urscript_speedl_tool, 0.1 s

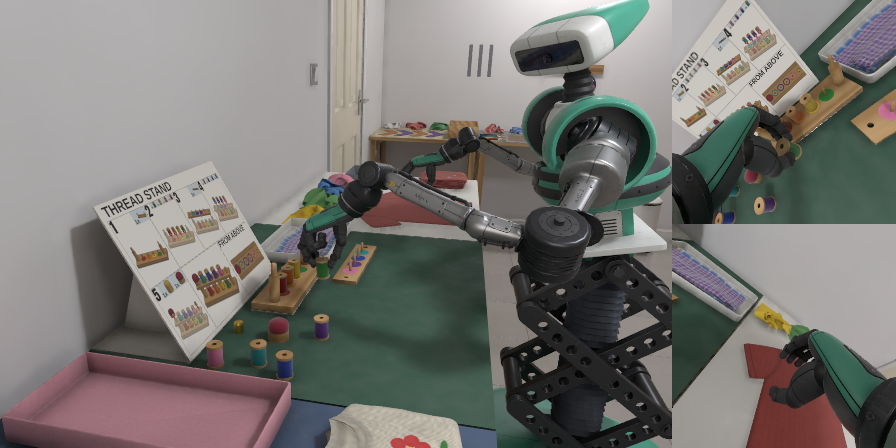R 241 383 1586, -26 96 7, -93 -27 26, 47, tips 14 16 124, 21 78 125, 4 78 125, -13 78 122, -28 80 110. L -22 398 1019, -5 100 0, 94 4 -34, 17, tips 15 -31 124, 24 -62 125, 7 -65 125, -10 -42 56, -22 -42 51. Base. Camera 496, 0 30 95, 100 -1 0

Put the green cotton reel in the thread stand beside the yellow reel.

speedl(in_tool([0.000, 0.000, 0.000, 0.00, 0.00, 0.00]), a=5) # right
rq_move(130) # right
set_thumb([0.000, 0.000, 0.000]) # right
set_index([0.000, 0.000, 0.000]) # right
set_middle([0.000, 0.000, 0.000]) # right
set_ring([0.000, 0.000, 0.000]) # right
set_little([0.000, 0.000, 0.000]) # right
speedl(in_tool([0.125, -0.079, -0.005, 0.14, -0.14, -0.18]), a=5) # left
rq_move(248) # left
set_thumb([0.000, 0.000, 0.000]) # left
set_index([0.000, 0.000, 0.000]) # left
set_middle([0.000, 0.000, 0.000]) # left
set_ring([0.000, 0.000, 0.000]) # left
set_little([0.000, 0.000, 0.000]) # left
set_base([0.000, 0.000, 0.00])
